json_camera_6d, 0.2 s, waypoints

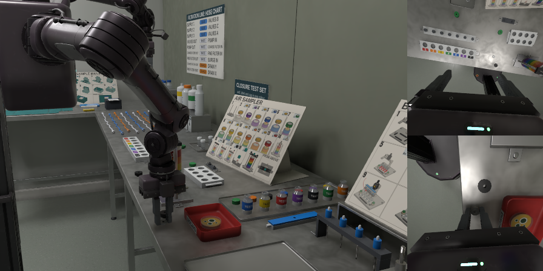R -106 217 948, 0 97 23, 90 -10 43, 20. L -232 -249 1442, -1 97 23, 43 21 -88, 110. Base. Camera 454, 1 -97 -23
{"right": {"position": [-0.106, 0.217, 0.948], "rotation": [-0.437, -0.208, 0.875, 0.900, -0.098, 0.426], "gripper": 0.020}, "left": {"position": [-0.232, -0.249, 1.442], "rotation": [0.905, -0.089, 0.416, 0.426, 0.209, -0.880], "gripper": 0.110}, "base": [0.000, 0.000, 0.000]}

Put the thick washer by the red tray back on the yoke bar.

{"right": {"position": [-0.104, 0.180, 0.953], "rotation": [-0.484, -0.204, 0.851, 0.875, -0.108, 0.472], "gripper": 0.001}, "left": {"position": [-0.232, -0.249, 1.441], "rotation": [0.905, -0.090, 0.416, 0.426, 0.208, -0.881], "gripper": 0.110}, "base": [0.000, 0.000, 0.000]}
